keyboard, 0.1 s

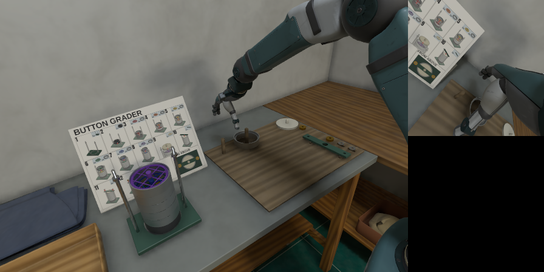R 36 396 753, 0 100 0, -46 1 89, 96, tips 15 -25 116, 22 119 116, 4 120 117. Base. Camera 586, -6 51 86, 99 11 0

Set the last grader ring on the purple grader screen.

> d14 f10 w18 e2
